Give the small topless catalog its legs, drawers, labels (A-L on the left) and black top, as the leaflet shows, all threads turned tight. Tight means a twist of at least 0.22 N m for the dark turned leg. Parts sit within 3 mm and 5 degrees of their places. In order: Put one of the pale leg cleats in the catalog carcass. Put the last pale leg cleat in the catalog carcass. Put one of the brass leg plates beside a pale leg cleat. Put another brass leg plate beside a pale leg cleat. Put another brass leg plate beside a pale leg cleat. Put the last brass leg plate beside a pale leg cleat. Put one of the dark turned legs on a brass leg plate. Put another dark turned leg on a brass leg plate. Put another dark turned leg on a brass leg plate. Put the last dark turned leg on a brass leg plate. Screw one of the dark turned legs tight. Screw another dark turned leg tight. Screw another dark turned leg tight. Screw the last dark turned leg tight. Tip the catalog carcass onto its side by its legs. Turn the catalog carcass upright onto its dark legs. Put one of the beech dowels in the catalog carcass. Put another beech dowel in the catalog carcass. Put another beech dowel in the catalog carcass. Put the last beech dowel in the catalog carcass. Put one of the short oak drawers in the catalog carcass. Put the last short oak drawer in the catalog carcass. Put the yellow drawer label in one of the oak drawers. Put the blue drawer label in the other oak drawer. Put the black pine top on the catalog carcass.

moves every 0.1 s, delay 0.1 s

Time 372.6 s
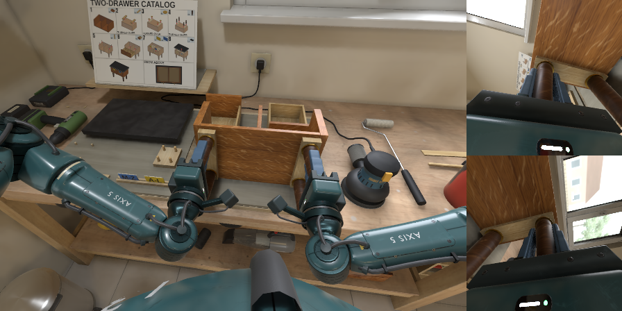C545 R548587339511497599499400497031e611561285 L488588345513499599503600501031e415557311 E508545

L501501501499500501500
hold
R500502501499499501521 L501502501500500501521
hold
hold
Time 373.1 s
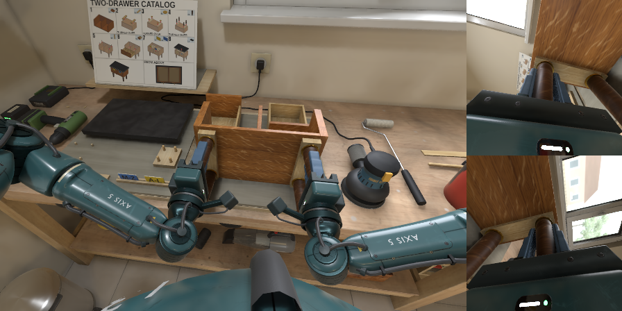C545 R548588339511496599500400496033e611562284 L488589345513497599503600502033e416558311 E508545

R500502500500500500500
hold
hold
R502500500 L498501500
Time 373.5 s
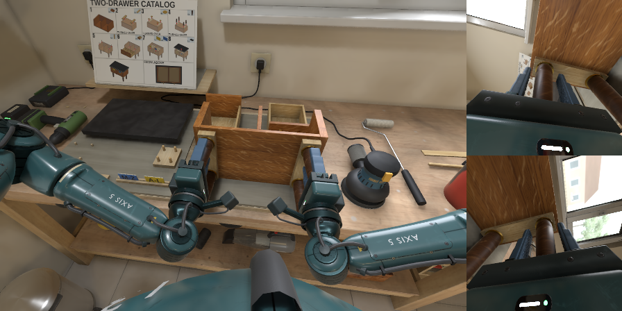C546 R548589339511496599500400496052e611562284 L488589345513497599502600502052e416558311 E508545

R511500499 L489500501e486500493
R522499497499500500500 L478499503
R529495496496501501500 L471495504496499500500
R530489496491503502500 L470489504491497501500
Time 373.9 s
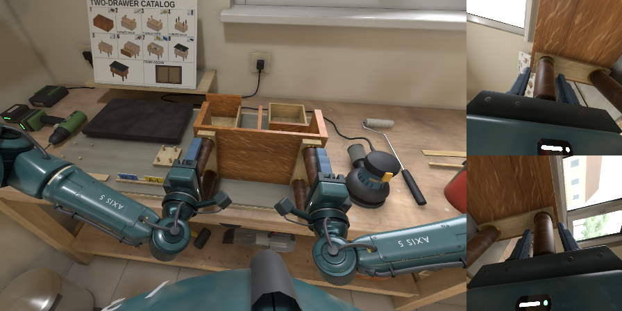C546 R553589339511497599500400497052e615560281 L483589346513498599502600502052e410557308 E508545

R522480499483505503500e521470485 L478479505483495502500
R512473502477506504500e512468493 L488473505477494502500
R505477503478509506500e502478503 L495478504478491499500
R504487503482513507500e492488513 L498487504481486497500
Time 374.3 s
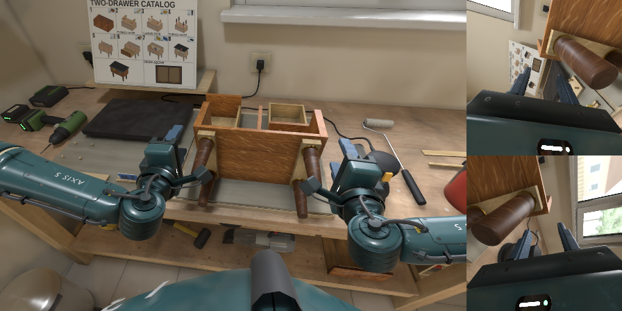C546 R562580338517519597505402519052e624549274 L474581348507520598501598480052e399546303 E508545

R504493506484518509500e483492522 L499492506481481495500
R503493507483523511500 L499493507480478494500e526487519
R502493507482525513500 L499493507479476493500e528489518
R501493507481525513500e476489524 L500493507479475493500e527488516
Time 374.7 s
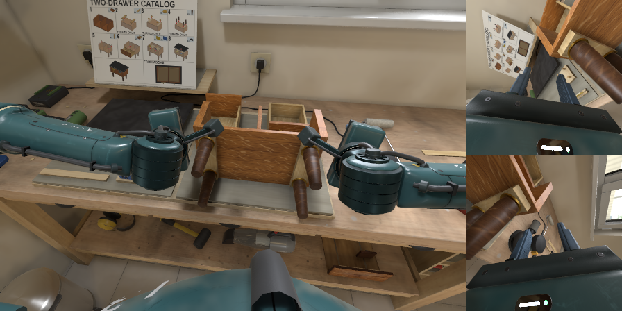C546 R564575341535546582525411539052e618544282 L473576350486547587515588455052e406539309 E508545

R500495508481524512500e476478522 L502495508479475492500e526479513
R498496508481524512492e477469518 L504496508479475492492e527471511
R498498508483524514500e480470514 L505497508480476490500e524470507
R497499509486524517500e484473509 L506498508482476488500e518471503
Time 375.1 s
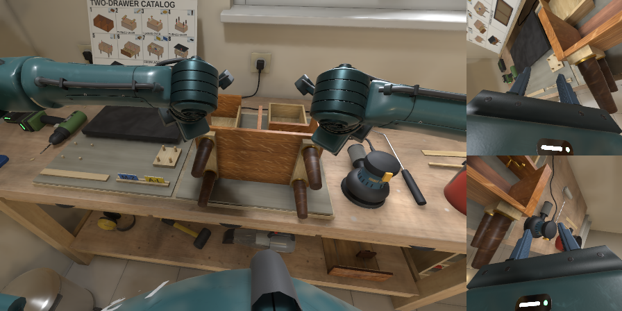C546 R564573344547573550556432546048e608537291 L474574354466573559544568441052e418531314 E508545

R496501510490524519500e489476505 L506500509485476485500e514478501
R494501512493524521500e493480502 L508501510488476482500e507490500
R493503513495524522500e495492502 L510503511490476480500e504503502
R492504514495524522500e497504503 L511504512490476479500e502509502
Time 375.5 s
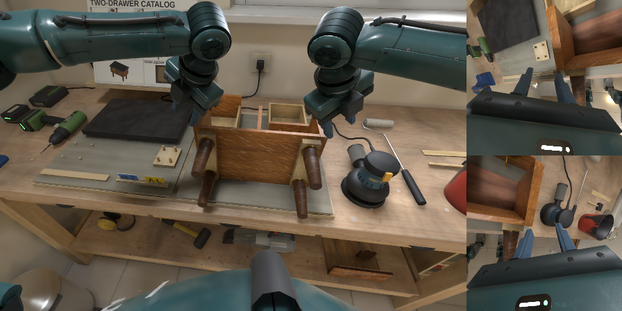C546 R562573348539589523583455533044e603526294 L476573357466589531572546447044e424523315 E508545

R492504515495524522500 L512505513490477479500
R492505515495523522500 L511504513490478481500
R494504512497517517500 L509503510492483486500
R496502508498511510500 L506502506495489491500
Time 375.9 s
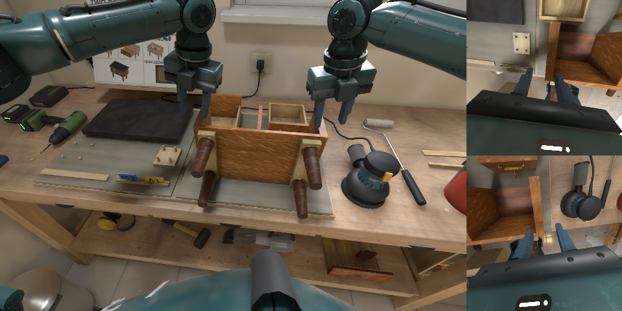C546 R559575355509599504600491498044e601530295 L482575363491599506597510476044e426527317 E508545

R498500504499506505500 L503501503498494495500
L501501501500497497500
R500501500500501501500
L500500500500500500500
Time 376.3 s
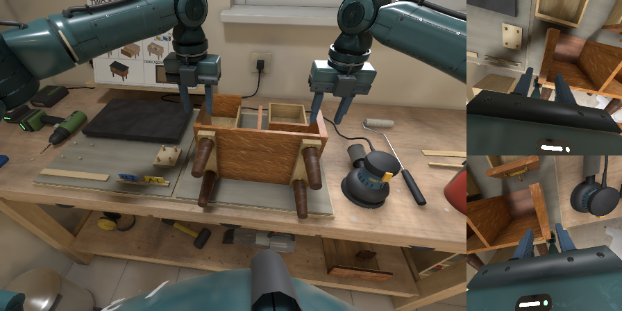C546 R558575357499600501599501488044e601532296 L483576365501600500599499488044e426529317 E508545

R500500500
hold
hold
R500513500 L500513500
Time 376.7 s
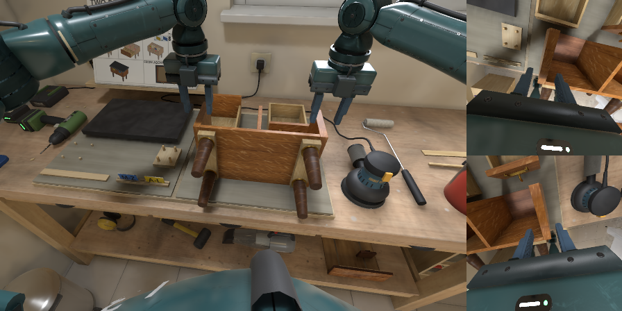C546 R558575357499600501599502487044e601532296 L483576365501600500599499488044e426529317 E508545

R500526500 L500526500
R500535499 L500535500
R500536499e503514499 L501537499
R500536499 L501536499
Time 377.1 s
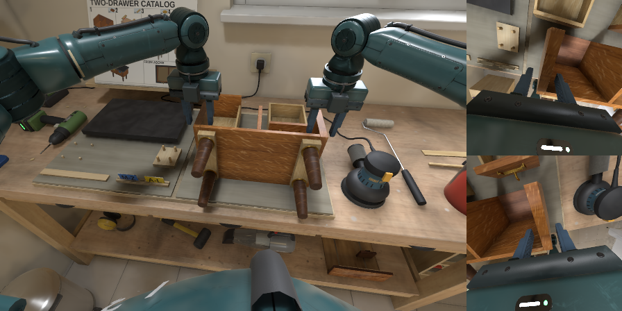C546 R558586357499600501599501487044e602536296 L484587365501600500599499488044e425534317 E508545

R500532500 L500532499
R500524500 L500525500
R500516500 L500517500
R500507500 L500508500e500500500
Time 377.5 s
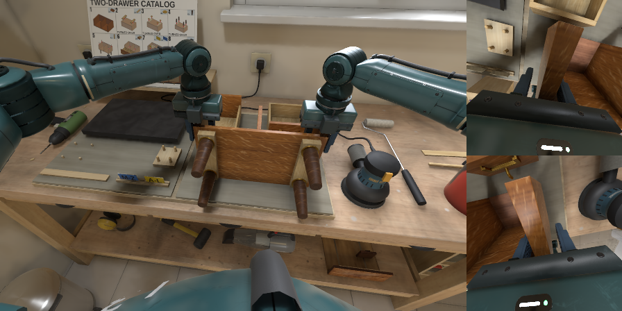C546 R558598357499600501599501487044e602542295 L484599365501600500599499488044e425540317 E508545

R500502500
hold
R500500500500500500460 L500500500499500499460
R500500500500500500460 L500500500499500499460
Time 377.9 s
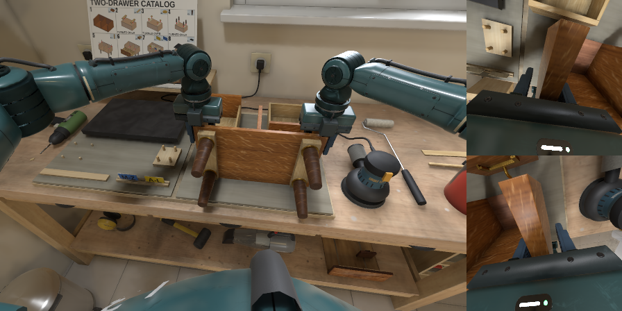C546 R558600357499600502599501487044e602543295 L484600365501600500599499488044e425540317 E508545

R500500500500500500460 L500500500500500500460
L500500500500500500467
R500500500
L500500500500500500500
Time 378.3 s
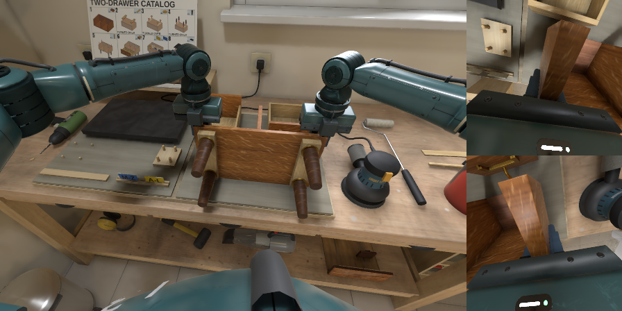C546 R558600357499600502599501487018e602543295 L484600365501600500599499488018e425540317 E508545

hold
hold
R500494500501500500500 L500493500501500500500
R499487499503500500500 L500487499503500500500
R499482497509500499500 L500482498509500499500
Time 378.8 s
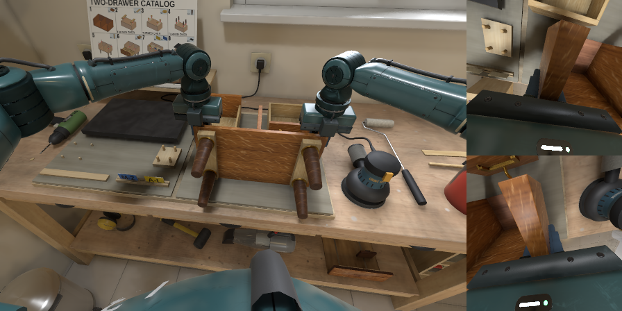C546 R558599357499600502599501487018e602543295 L484600364501600501599499488018e425540317 E508545

R499479494515500498500 L499480494515500498500
R499478491517500498500 L499478490517500498500
R499475490517500498500e520487485 L499476490517500498500
R499472492517500498500e517485486 L499472492517500498500
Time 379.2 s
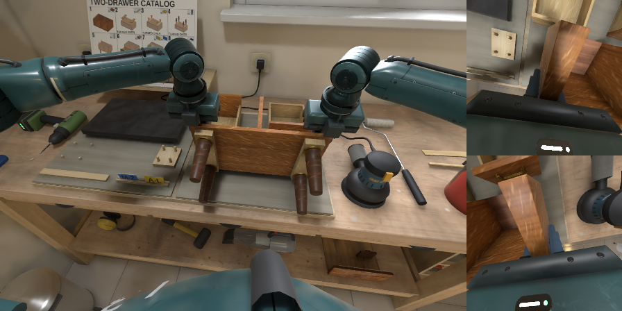C546 R557592355502597524599501487018e609540290 L483592362504597522599499487018e417537314 E508545

R499472494517500498500 L499472494517500498500
R499475496517500498500 L499475496517500498500
R499479496517500498500 L499480496518500498500
R499483494518500497500 L499483494518500498500
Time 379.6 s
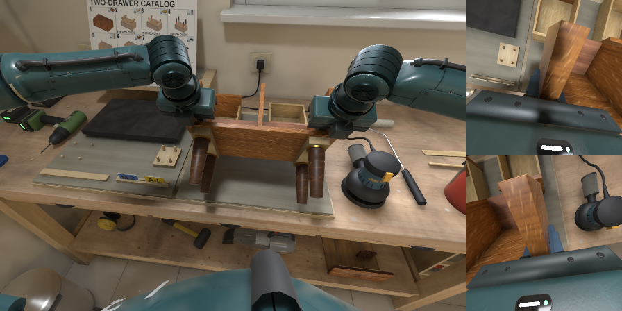C546 R557582353505587548599502487018e616536285 L483582360507588547599499487018e409534310 E508545

R499485492518500497500 L499485492518500498500
R499486491518500498500 L499486492518500498500e489500493
R499488492518500498500 L500488493518500498500e493502495
R499490493518500498500 L499490493518500498500e492504495
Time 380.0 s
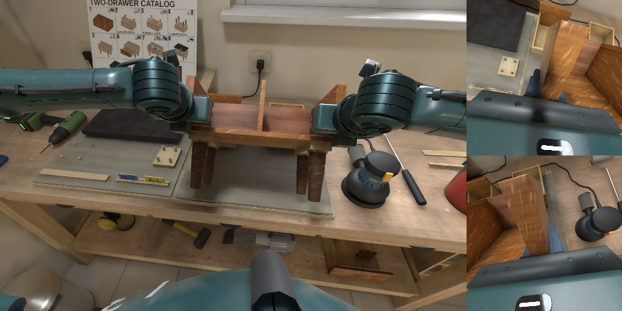C546 R557577350507574567599501488018e620536280 L483578358510574566599499487018e404534306 E508545

R498491494518499497500 L499492493518500497500e495509496
R499494494518499497500 L499494494518500497500e495510497
R499497493519500498500 L500497494519500498500
R499500494519500498500 L500500494519500498500
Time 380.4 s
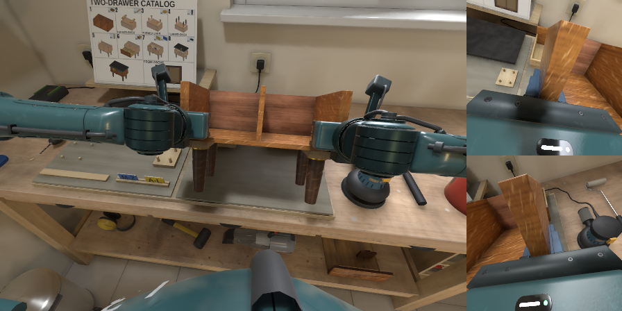C546 R556575348510551586599501488018e622540278 L483576355512552585599498487018e401537304 E508545

R498502494519500497500 L499502494519500497500
R498504495519500497500e498518500 L499504495519500497500
R499506495519500498500e496519500 L500506495519500498500
R500508495519500498500e495521500 L500508495519500498500
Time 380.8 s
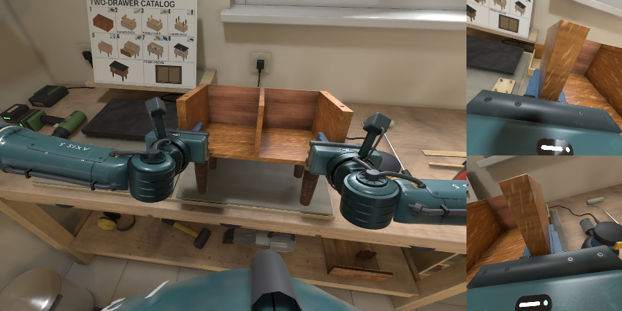C546 R556577346511529595599500488018e622548277 L482578354513530594599498487018e401546304 E508545

R499510495519500498500e494522501 L500510495519500497500
R499511495517500498500 L500511495517500497500
R499511496515500498500 L500511496515500498500
R499509497509500499500 L500509497510500499500e509512502
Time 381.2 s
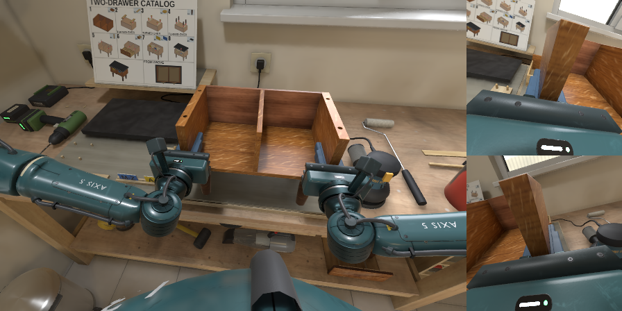C546 R556584344512502599599500488018e620557277 L482584352514503599599498486018e404555304 E508545

R499507498 L500507498
R499504499 L500504499
R499504499 L500504499
L501501499
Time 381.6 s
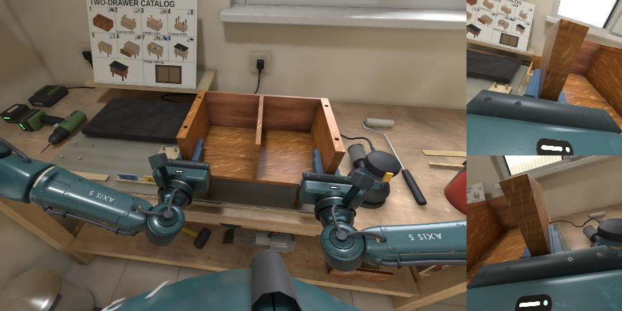C546 R556588343512498599599500488018e618561277 L482588351513498599599498486018e406559304 E508545

hold
R499499500
hold
R499500500502500500524 L500501499502500499524
hold
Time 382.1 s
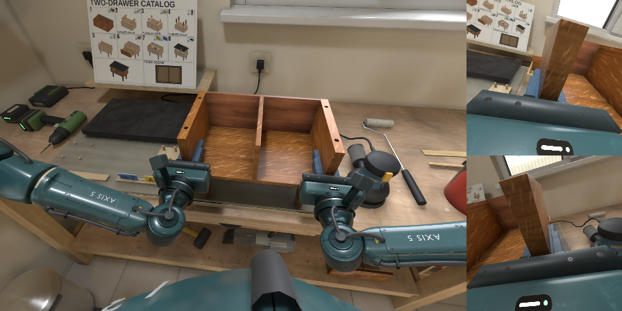C546 R556588343512497599599500488019e618562277 L482588352513498599599499486018e406559304 E508545

R500503499501500499500
L500502500
hold
hold
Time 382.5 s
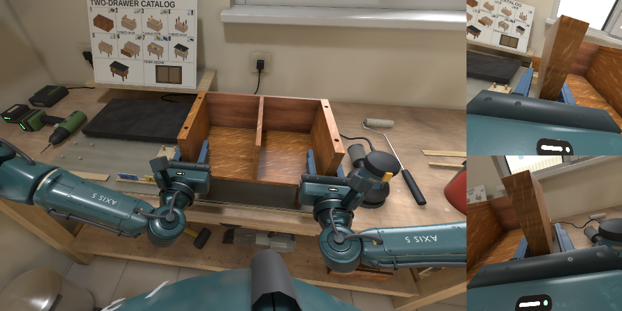C546 R555588343512495599599500488042e618562278 L482589352513496599599498486042e406560305 E508545

R500499499498500500500 L500499499498500500500
R500492496492500501500 L499492496492500501500
R500483492485500502500e509479498 L498483492485500502500
R499475489478500503500 L498476489477500503500
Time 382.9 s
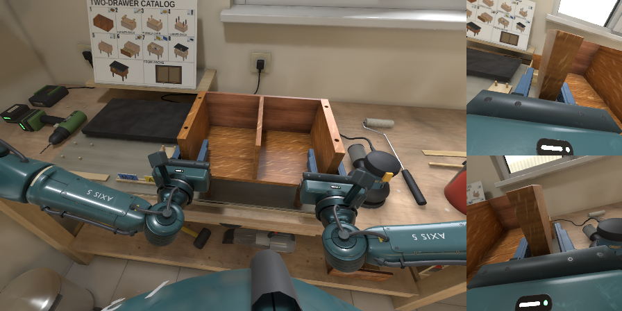C546 R556586342512503599599500488042e619561277 L482586350513504599599498487042e405559304 E508545

R499472489473500504500e510474496 L499472489472500504500e487470496
R499477492471500504500e508476497 L499476492472500504500e491474497
R499484496471500503500 L500484496472500504500e497473501
R500488500471500503500 L499488500471500504500e499471502
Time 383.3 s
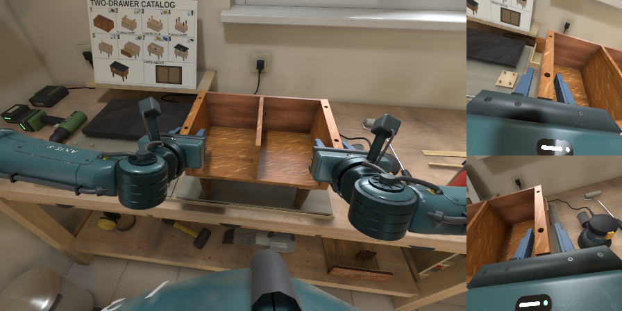C545 R555576339511536593599501488042e623550276 L481577347513536592599498487042e400547303 E508545

R500488502470500504500 L500488502469500504500
R501488503468501505500 L500488502468500504500
R500488503467500505500 L501488503467500504500
R500486504466500505500e486476514 L501486504467500505500e517476511
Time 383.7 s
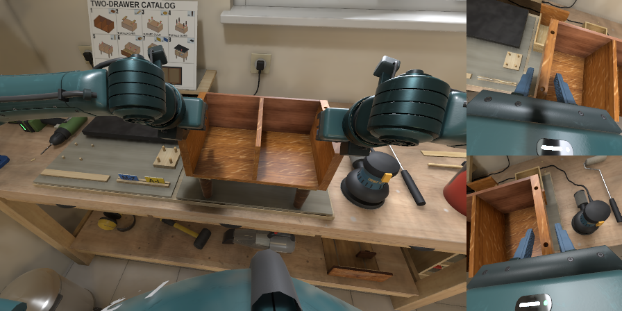C545 R555570340507576565599501487042e622539279 L481571348509576564599499487042e401537305 E508545

R500484503467500505500e482477517 L501485503467500504500e522476512
R500483503467500504500 L501483503467500504500
R500483502468500504500 L501483503468500504500
R500487502476500503500 L501487502476500503500
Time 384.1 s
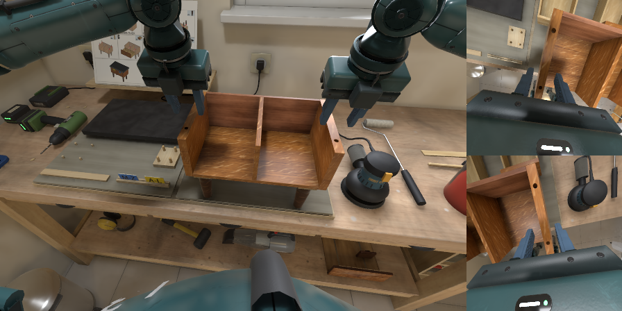C545 R555563342501598522599501487042e615530286 L482564350504598521599499487042e410527310 E508545

R500492501486500502500e487489508 L500492501485500502500
R500496500493500501500e493489503 L499496499493500501500
R500498500497500501500e497493501 L499498499497500501500
R500500500e500494499 L500499501
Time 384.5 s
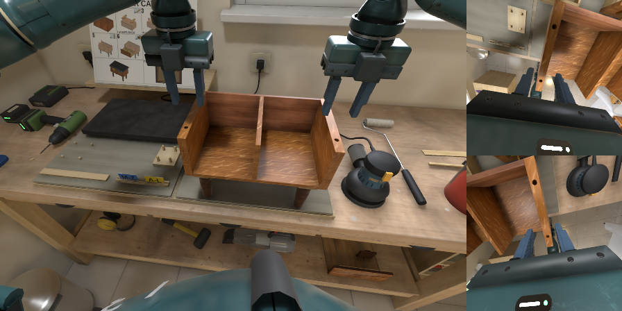C546 R555559342498600502599502488042e608525290 L482560350501600501599499487042e418525314 E508545

Re500494499
R501500500
hold
hold
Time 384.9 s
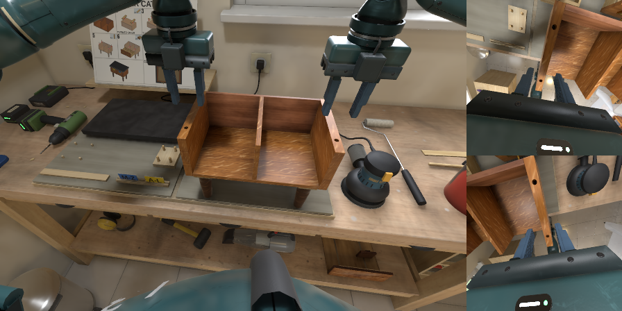C546 R555560342498600502599502487042e608523290 L482560350501600500599499487042e418525314 E508545

R505500508
R511500518
R518500530
R523500539
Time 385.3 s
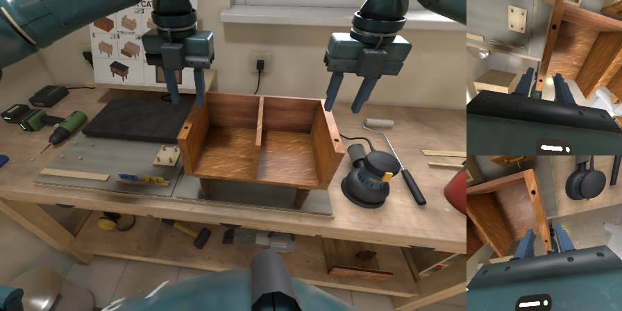C546 R558559346498600502599502487042e607524291 L482560350501600501599499487042e418525314 E508545

R525501541
R523501538e479495512
R516500527500500499500
R509499515
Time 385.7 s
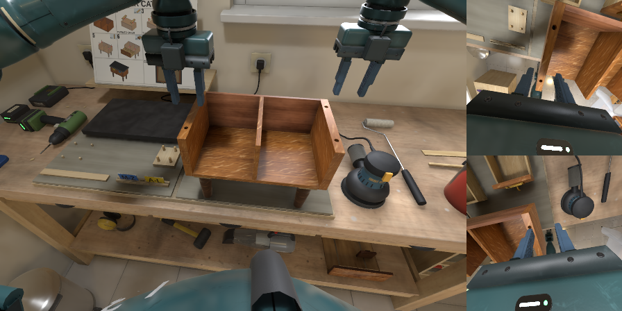C546 R569560363498600501599502487042e600523295 L482560350501600501599499487042e418525314 E508545

R504500506
R502500502
hold
hold
B501500499
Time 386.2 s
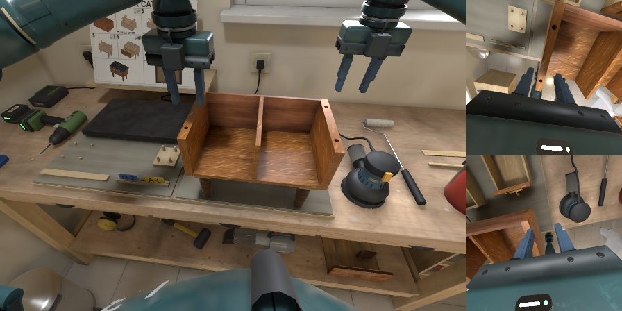C546 R570560366499600502599501487042e596522297 L482560350501600501599499487042e418525314 E508545

B507495489
B516486471
B524478455
B528474448
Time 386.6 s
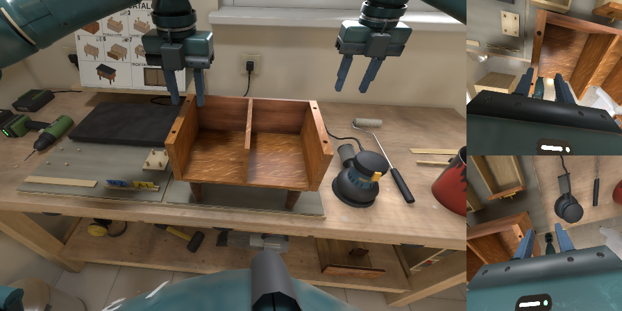C545 R570559366500600502599500487042e595522298 L482560350501600501599499487042e417525311 E508545

B526476452
B518484467
R497498498500500500500 B507494486
hold
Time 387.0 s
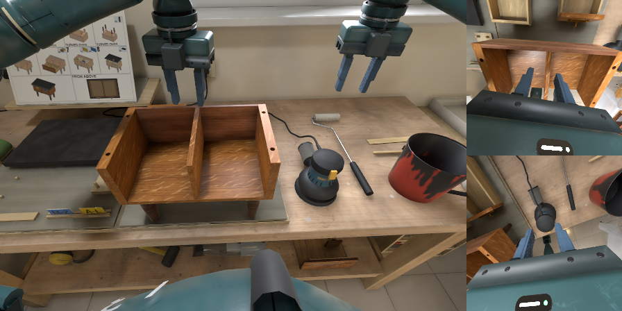C546 R570560366499600501599502487042e595522296 L481560350500600500599500487042e417525312 E508545

hold
hold
hold
hold
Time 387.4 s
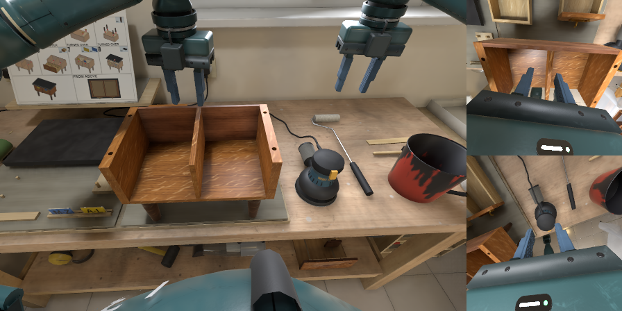C546 R570560366499600502599501487042e596522297 L482560350501600501599499487042e418525314 E508545

hold
R500499500500500500518 L498500500500500500480
R503498502 L492500500e493496496
R505496504 L483501499500501500500e484492491
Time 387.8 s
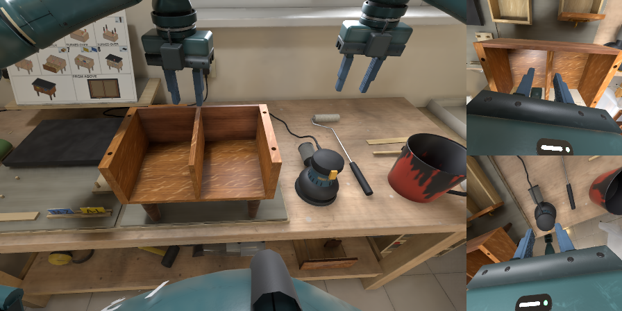C546 R570560366499600501599501487046e596522297 L481560350501600501599499487034e418525314 E508545

R504496503 L469501497e474496486
L457501496500502500500e467502482
L450502496500502500500
L448501497500502500500
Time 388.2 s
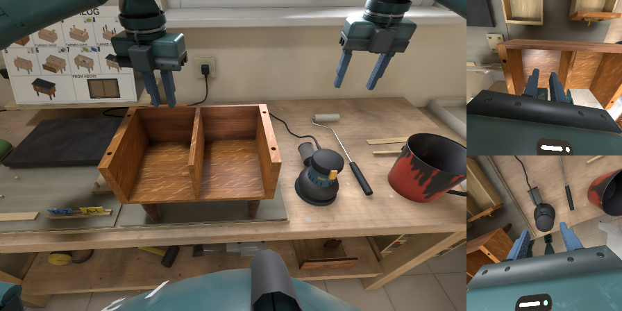C546 R572558367499600502599501487060e595522297 L467561349501600501599500485022e408524308 E508545

L447502496500502500500
L448502496500502500500
L448504496499502500500
L449507496499502501500
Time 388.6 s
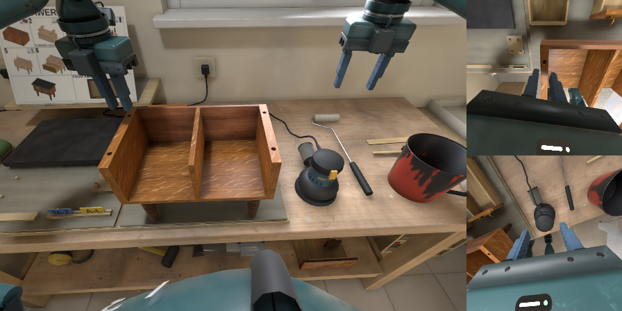C546 R572559367499600502599501487060e595522297 L444562347501600501598499482022e394527297 E508545

L454513497500502501500
L460519497500502500500e482508477
L468526498500502500500e485507479
L475532499
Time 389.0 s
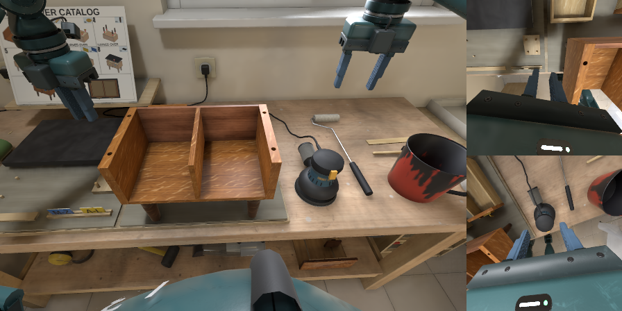C546 R572559367499600502599501487060e595522297 L425568346501600501598499479022e385531287 E508545

L485539499
L493544499
L498548500
L499551500
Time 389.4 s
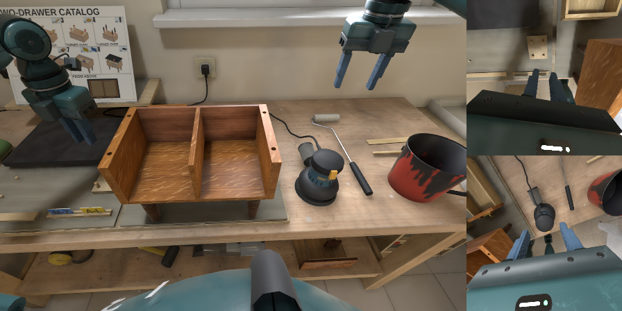C546 R572559367499600501599501487060e595522297 L420585346500600501598500479022e381536281 E508545

L500552500
L500551500
L501545500
L500536500
